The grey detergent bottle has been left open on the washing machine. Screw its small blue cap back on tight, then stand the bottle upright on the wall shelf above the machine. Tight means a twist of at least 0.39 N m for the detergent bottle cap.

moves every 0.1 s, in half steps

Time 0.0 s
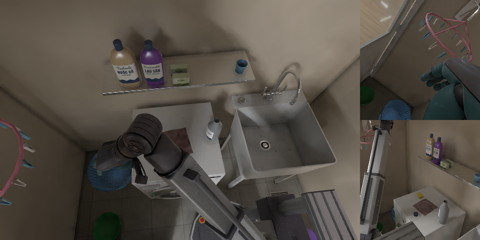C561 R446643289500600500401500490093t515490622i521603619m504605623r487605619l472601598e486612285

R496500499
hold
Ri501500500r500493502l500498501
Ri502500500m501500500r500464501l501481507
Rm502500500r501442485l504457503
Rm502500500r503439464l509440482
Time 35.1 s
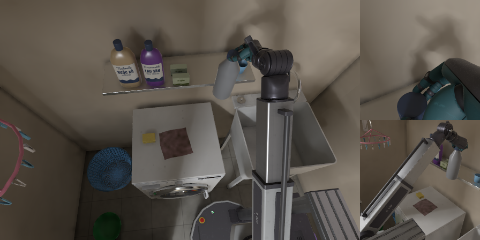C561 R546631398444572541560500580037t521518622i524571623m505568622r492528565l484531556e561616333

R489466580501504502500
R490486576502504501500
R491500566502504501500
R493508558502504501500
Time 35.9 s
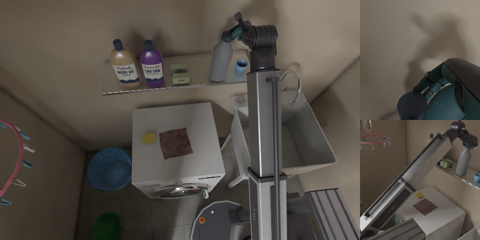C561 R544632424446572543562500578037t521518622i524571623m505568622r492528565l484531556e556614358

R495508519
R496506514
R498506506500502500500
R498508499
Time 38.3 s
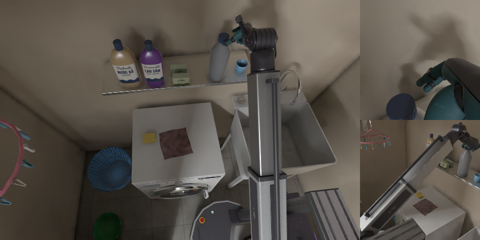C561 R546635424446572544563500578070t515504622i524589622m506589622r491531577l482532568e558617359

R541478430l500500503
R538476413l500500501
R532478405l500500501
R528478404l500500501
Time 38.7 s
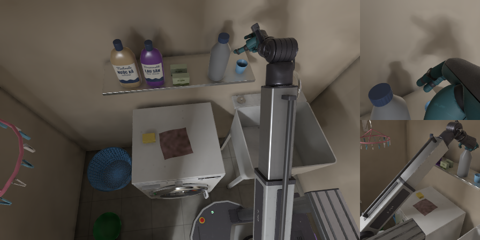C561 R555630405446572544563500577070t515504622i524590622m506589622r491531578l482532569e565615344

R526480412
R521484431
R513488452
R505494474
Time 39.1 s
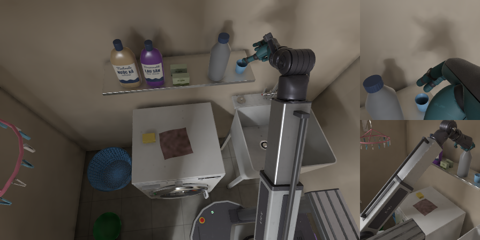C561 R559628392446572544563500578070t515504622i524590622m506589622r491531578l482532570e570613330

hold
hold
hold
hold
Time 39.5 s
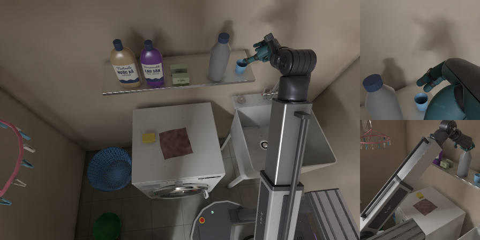C561 R560628392446572544563500578070t515504622i524590622m506589622r491531578l482532570e570612329

hold
hold
hold
hold
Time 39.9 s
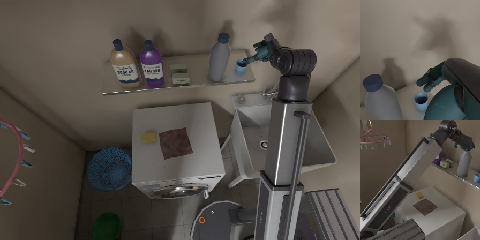C561 R560628392446572544563500578070t515504622i524590622m506589622r491531578l482532570e570612329

hold
hold
hold
hold
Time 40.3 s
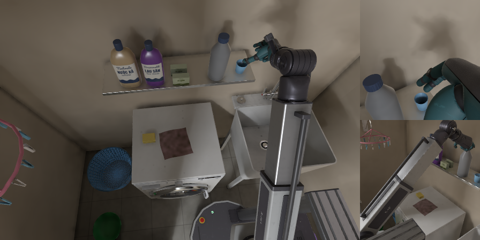C561 R560628392446572544563500578070t515504622i524590622m506589622r491531578l482532570e570612329

done
